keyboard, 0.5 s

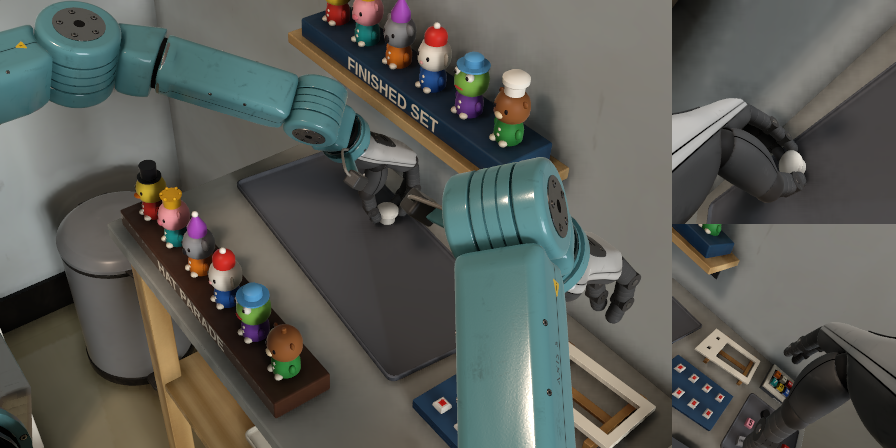R 187 582 518, 0 100 0, 82 0 57, 96, tips 15 -12 123, 21 106 124, 4 106 125. L 69 808 943, 0 100 0, -82 1 -57, 22, tips 15 -27 124, 24 -64 125, 6 -64 125. Base. Camera 832, 0 66 75, 100 0 0

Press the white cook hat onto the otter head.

L> a24 r28 s37 x15 thumb -1 -1 1 index -1 2 0 middle 0 2 0
